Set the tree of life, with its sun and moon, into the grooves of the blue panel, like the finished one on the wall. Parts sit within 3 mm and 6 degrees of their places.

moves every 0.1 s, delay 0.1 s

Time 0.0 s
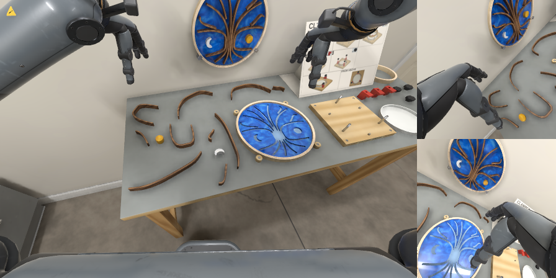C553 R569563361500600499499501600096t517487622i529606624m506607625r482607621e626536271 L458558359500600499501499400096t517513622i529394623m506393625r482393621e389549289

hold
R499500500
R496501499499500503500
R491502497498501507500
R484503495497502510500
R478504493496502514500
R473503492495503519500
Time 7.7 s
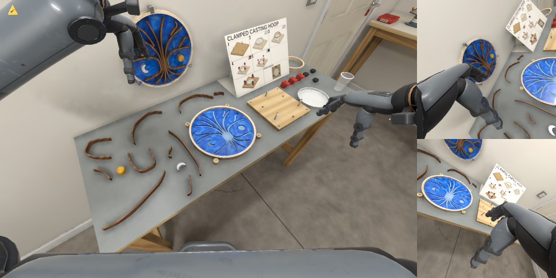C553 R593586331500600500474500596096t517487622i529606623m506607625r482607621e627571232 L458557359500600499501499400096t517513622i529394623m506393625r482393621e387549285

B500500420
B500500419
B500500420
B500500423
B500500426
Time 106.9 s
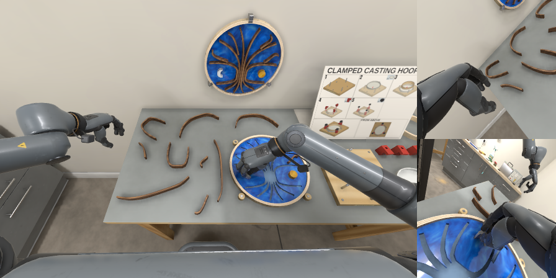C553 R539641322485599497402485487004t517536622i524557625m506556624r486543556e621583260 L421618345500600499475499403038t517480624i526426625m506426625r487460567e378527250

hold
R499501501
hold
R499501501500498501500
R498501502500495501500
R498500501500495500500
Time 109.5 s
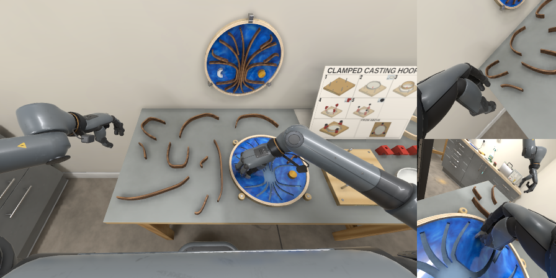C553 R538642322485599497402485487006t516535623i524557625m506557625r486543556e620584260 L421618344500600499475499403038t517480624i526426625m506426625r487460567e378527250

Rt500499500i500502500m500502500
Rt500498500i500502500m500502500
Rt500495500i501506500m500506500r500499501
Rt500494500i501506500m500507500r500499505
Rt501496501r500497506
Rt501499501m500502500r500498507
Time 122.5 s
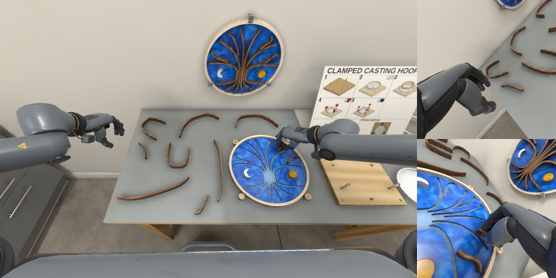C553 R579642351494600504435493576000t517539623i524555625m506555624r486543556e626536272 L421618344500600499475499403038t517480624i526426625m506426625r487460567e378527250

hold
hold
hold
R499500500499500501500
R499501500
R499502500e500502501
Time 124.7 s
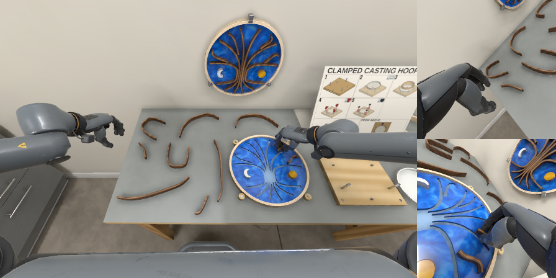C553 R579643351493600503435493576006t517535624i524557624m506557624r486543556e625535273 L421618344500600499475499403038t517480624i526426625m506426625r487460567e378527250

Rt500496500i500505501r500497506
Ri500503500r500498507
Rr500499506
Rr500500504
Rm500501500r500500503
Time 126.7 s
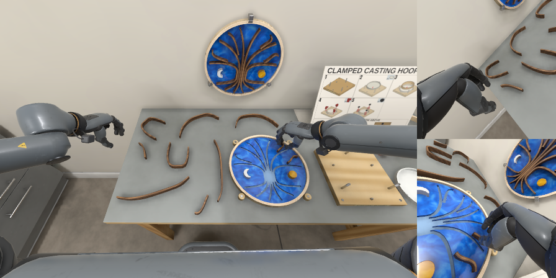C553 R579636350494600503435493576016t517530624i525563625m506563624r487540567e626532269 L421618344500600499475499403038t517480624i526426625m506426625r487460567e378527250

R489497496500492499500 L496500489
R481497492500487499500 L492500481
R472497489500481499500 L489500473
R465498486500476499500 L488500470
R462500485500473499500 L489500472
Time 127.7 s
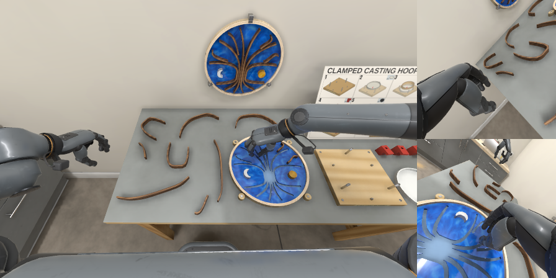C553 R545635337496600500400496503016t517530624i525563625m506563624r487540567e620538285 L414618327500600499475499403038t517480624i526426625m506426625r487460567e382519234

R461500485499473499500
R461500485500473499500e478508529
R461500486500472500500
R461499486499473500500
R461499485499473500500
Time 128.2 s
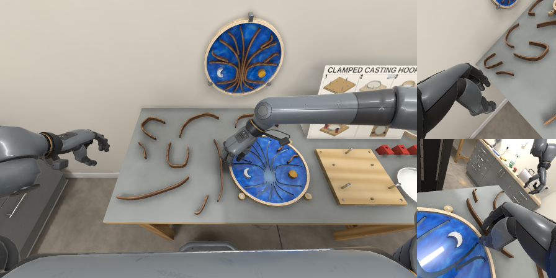C553 R523634329498600497412497452016t517530624i525563625m506563624r487540567e607543301 L414617327500600499475499403038t517480624i526426625m506426625r487460567e382519233

R461500485500472500500e463511528
R460500486500473500500e460508527
R460500485499473500500
R461500485499473500500
R461499485499473500500
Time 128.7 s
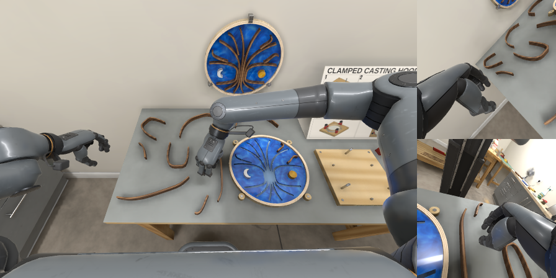C553 R502635321500600495449496414016t517530624i525563625m506563624r487540567e585551315 L414618327500600499475499403038t517480624i526426625m506426625r487460567e382519234

R461499485499473500500e448510514
R460500485499472501500e445507510
R460500485499472501500e443508505
R460500485499473501500e442508500
R462500485499474501500
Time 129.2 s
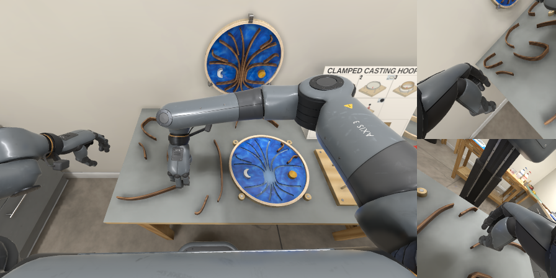C553 R480635313501600493500493400016t517530624i525563625m506563624r487540567e554556320 L414618327500600499475499403038t517480624i526426625m506426625r487460567e382519234

R466500487499476501500
R471499489499480501500
R480499492500486501500
R487500495500491501500
R494500498500495500500
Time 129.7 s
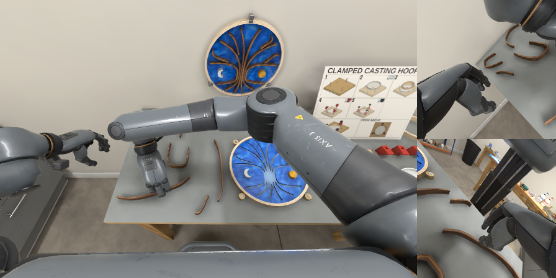C553 R466634308502600492533492406016t517531624i525563625m506563624r487540567e533559315 L414618327500600499475499403038t517480624i526426625m506426625r487460567e382519234

R499500499
hold
hold
R500504500500501500500
R500509501
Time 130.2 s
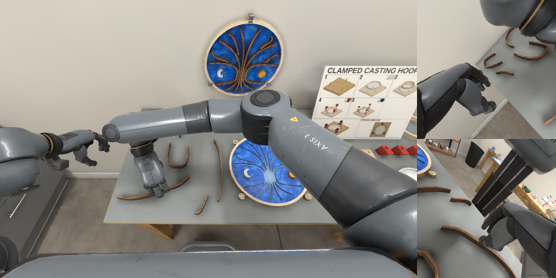C553 R465634308503600492535492407016t517531624i525563625m506563624r487540567e532559315 L414618327500600499475499403038t517480624i526426625m506426625r487460567e382519234

R500514501501501501500
R500518502e499506497
R501517502e498509496
R501514500e499511496
R500510499e500510497
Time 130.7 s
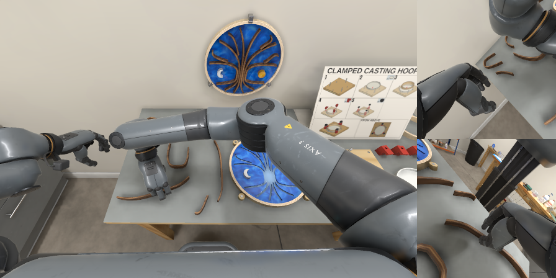C553 R465643308502600493534493406016t517531624i525563625m506563624r487540567e531563313 L414618327500600499475499403038t517480624i526426625m506426625r487460567e382519234

R500506500e500508498
Re501505499
hold
hold
Rt500504500i500498500m500498500
Rt500506500i500495500m500496500
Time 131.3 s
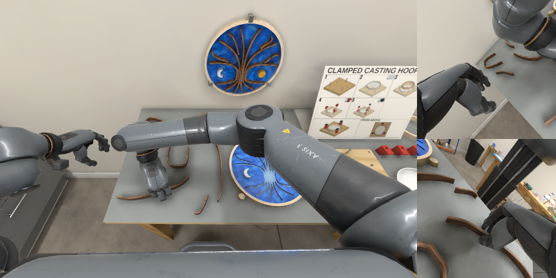C553 R465645308502600493534493406016t517531624i525563625m506563624r487540567e531567312 L414618327500600499475499403038t517480624i526426625m506426625r487460567e382519234

R500500500t500506500m500496500
Rt500506500i500495500m500496500
Rt500505500i500495500m500496500
Rt500500499i500499500m500495500
Rt501507498i500497499m500498499
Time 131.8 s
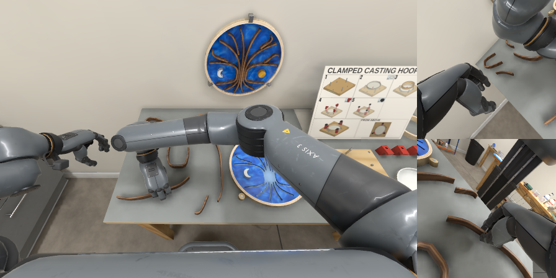C553 R465645308502600493534493406004t517537624i524557625m506558625r487540567e531567312 L414618327500600499475499403038t517480624i526426625m506426625r487460567e382519234

Rt502519492i499492496m500494496r500500498
Rt504529487i499487494m500490494r500500497
Rt504530486i499485493m500488493
Rt504528487i499485494r500500497
Rr500500497
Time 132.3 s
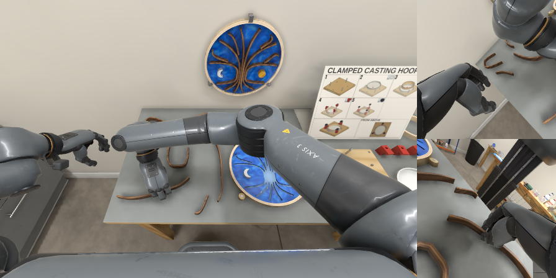C553 R465645308502600493534493406001t516539623i524557624m506557624r487540564e531567312 L414618327500600499475499403038t517480624i526426625m506426625r487460567e382519234

Rr500500497
Rr500500497
hold
Rr500501497
R500496500
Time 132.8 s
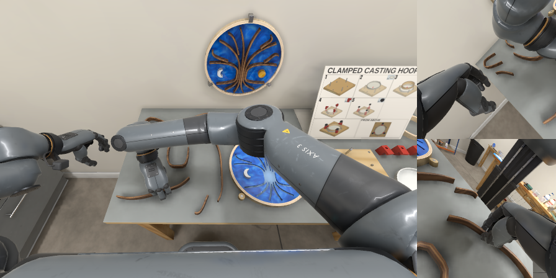C553 R465645308502600493534493406001t516539623i524557624m506557624r487541559e531567312 L414618327500600499475499403038t517480624i526426625m506426625r487460567e382519234

R500490500
R500485500r500501499
R501482499500501500500
R507477500500504500500
R515473502500508500500e527484513
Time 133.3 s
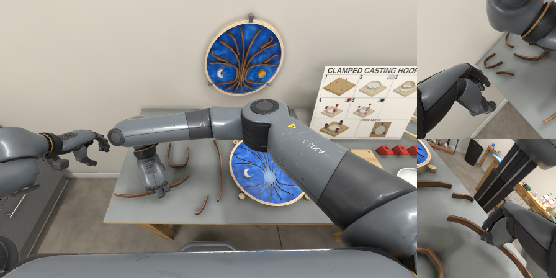C553 R466638308502600493532493406001t516539623i524557624m506557624r487542557e533564314 L414618327500600499475499403038t517480624i526426625m506426625r487460567e382519234

R528480504500515500500e545486514
R540488505500521500500e560491512
R545495506500524500500e564492507
R546499506500525499500
R545500505500525499500
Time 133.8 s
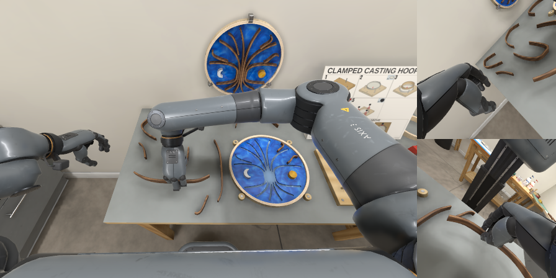C553 R484630311500600494498494400001t516539623i524557624m506557624r487542557e559557320 L414618327500600499475499403038t517480624i526426625m506426625r487460567e382519234

R545500505500525500500
R545500506500525500500e559490482
R545500506500524500500e556487477
R546500506500524500500e553487472
R545501506499525500500e549488468
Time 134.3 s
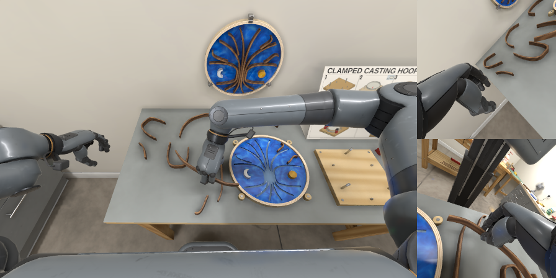C553 R509630314497600496452495413001t516539623i524557624m506557624r487542557e593553311 L414618327500600499475499403038t517480624i526426625m506426625r487460567e382519234

R545500506499525500500e546486464
R545500506500524500500e540485462
R545500506500524500500e535485460
R544500506499524500500e529484460
R544500506499524500500e525483459
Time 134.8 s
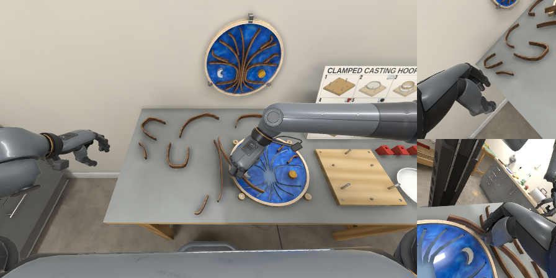C553 R534630317495600497417494445001t516539623i524557624m506557624r487542557e617545291 L414618327500600499475499403038t517480624i526426625m506426625r487460567e382519234

R545501505499525500500e520483460
R545502506499525501500
R542504505499523501500t505527487i499484493r500501499
R536512505500519500500
R526520504500514500500
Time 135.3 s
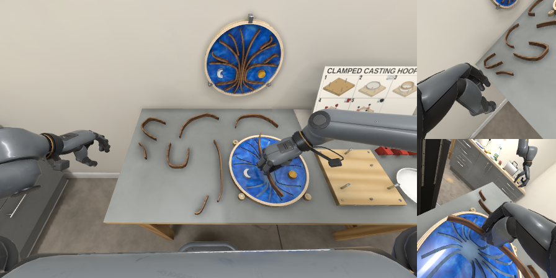C553 R559633320492600498401492491001t517539623i524557624m506557624r486543556e627536268 L414618327500600499475499403038t517480624i526426625m506426625r487460567e382519234

R515520502499508500500
R506516501500503500500
R501509500500501500500
R500503500
hold
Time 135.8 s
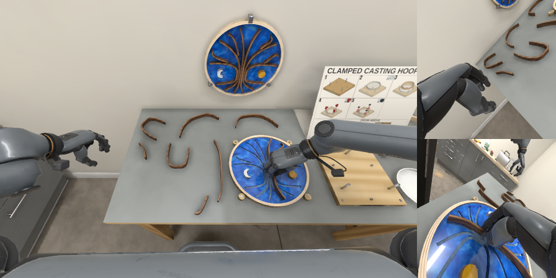C553 R563640320492600498400492499001t517540623i524557624m506557624r486543556e628538267 L414618327500600499475499403038t517480624i526426625m506426625r487460567e382519234

hold
hold
R499501501501500500500
R499503502502500499500
R499504501
R499504500
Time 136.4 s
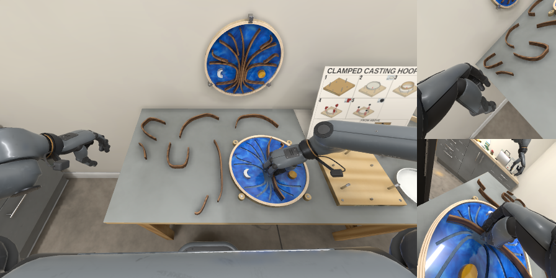C553 R563641321493600499400493499001t517540623i524557624m506557624r486543556e628539268 L414618327500600499475499403038t517480624i526426625m506426625r487460567e382519234

R500505500
R500505500
R500504500
R500503500
R500502499
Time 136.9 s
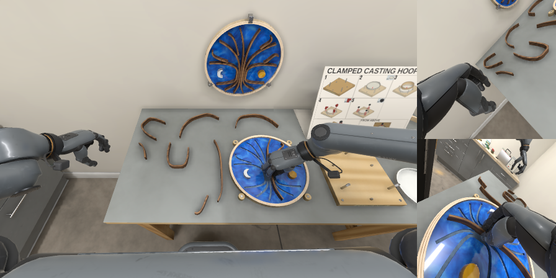C553 R563644321493600500400493499001t517540623i524557624m506557624r486543556e627540269 L414618327500600499475499403038t517480624i526426625m506426625r487460567e382519234

hold
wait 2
Rt503514495i499492497m500494497
Rt500499500i500499500m500499500
Ri500501500m500501500
Rt500499500i500502500m500502500
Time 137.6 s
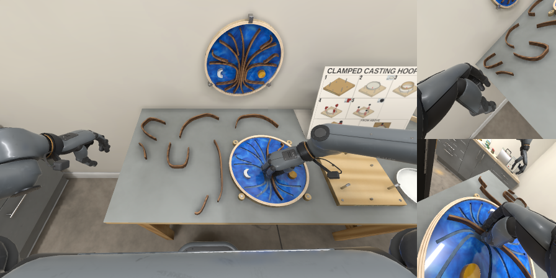C553 R563644321493600500400493499004t517537623i524558625m506557624r486543556e628540269 L414618327500600499475499403038t517480624i526426625m506426625r487460567e382519234

Rt500499500i500502500m500502500
Rt500498500i500503500m500503500
Rt500494500i500504500m500504500r500498504
Ri500503500r500497506
Ri500501500m500501500r500498508
hold
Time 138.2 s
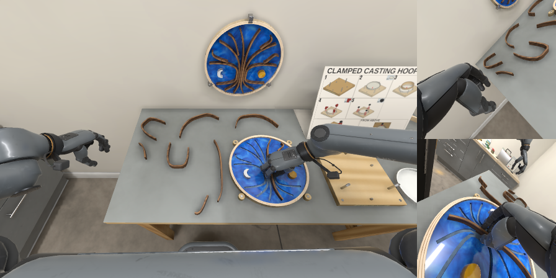C553 R563644321493600500400493499012t517534623i525563625m506562624r487541559e627540269 L414618327500600499475499403038t517480624i526426625m506426625r487460567e382519234

Rt500497501r500500504
Rt500497501
Rt500496501r500500502
R501500500
hold
R501499500t500495501
R501498500
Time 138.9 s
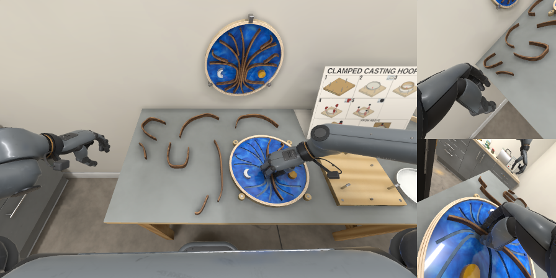C553 R563644321493600500400493499013t517532623i525562625m506562624r487540567e628540269 L414618327500600499475499403038t517480624i526426625m506426625r487460567e382519234

R501495500
R500492500
R499489500t500501500
R499489500t500502500
R500490500t500503499
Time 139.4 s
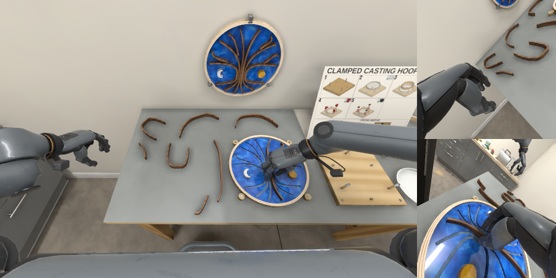C553 R563640321493600500400493499017t517529624i525562625m506562624r487540567e628538267 L414618327500600499475499403038t517480624i526426625m506426625r487460567e382519234

R500493500
hold
R500499500
hold
hold
R496497503500499500500
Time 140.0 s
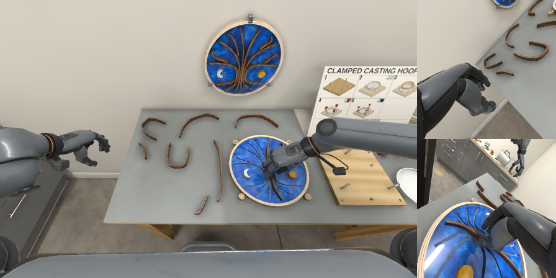C553 R563637321493600500400493499015t517531623i525562625m506562624r487540567e628537266 L414618327500600499475499403038t517480624i526426625m506426625r487460567e382519234

R490494506500498500500
R480494513500497500500
R470496519500496500500e491509528 L500500500
R461497525500495500500
R456499528500493500500
